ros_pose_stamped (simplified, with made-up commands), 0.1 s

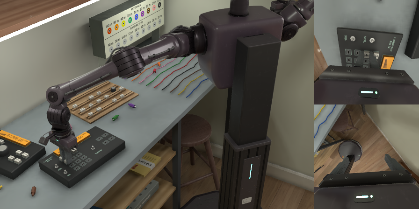R 326 -397 328, 0 0 -100, 0 -100 0, 110. L -12 729 58, 0 1 -100, 84 54 1, 16. Base. Camera -1244 736 1038, 81 -25 -53, -31 -95 -3
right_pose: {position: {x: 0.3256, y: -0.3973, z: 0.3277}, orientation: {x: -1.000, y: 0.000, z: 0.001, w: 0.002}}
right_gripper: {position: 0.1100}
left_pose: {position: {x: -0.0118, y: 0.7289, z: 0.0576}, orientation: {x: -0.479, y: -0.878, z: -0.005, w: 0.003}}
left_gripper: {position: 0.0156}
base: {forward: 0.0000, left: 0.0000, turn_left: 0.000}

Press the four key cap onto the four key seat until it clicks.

right_pose: {position: {x: 0.3257, y: -0.3948, z: 0.3288}, orientation: {x: -1.000, y: 0.000, z: 0.001, w: 0.001}}
left_pose: {position: {x: -0.0122, y: 0.7272, z: 0.0478}, orientation: {x: -0.479, y: -0.878, z: 0.002, w: 0.001}}
left_gripper: {position: 0.0000}
base: {forward: 0.0000, left: -0.0001, turn_left: 0.000}
